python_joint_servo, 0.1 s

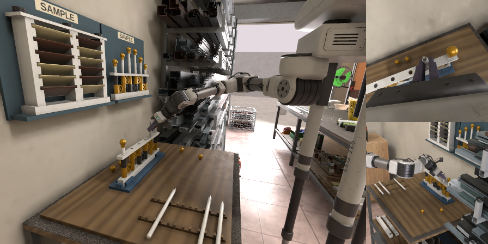R joints 68 92 -103 115 42 -59 -104, 824 -116 191, 69 -13 -71, -18 -98 0, 11. Torso joints 643. Base. Camera 448 700 447, 24 -94 -24, -96 -26 4
arm.servo_j([1.189, 1.613, -1.796, 2.014, 0.733, -1.024, -1.821])
arm.gripper.move(0.011)
torso.move(0.643)
base.move(0.000, 0.000, 0.000)

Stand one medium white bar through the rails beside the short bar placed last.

arm.servo_j([1.189, 1.612, -1.797, 2.013, 0.732, -1.024, -1.821])
arm.gripper.move(0.027)
